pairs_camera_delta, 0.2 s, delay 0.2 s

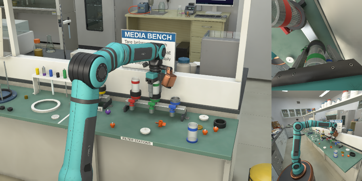R 103 10 1727, 1 92 38, 63 -30 71, 69. Camera 796, -1 -92 -38

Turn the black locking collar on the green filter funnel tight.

position x=+0 y=+1 z=-1 rotation rx=-0.5 ry=-47.7 rz=-19.8
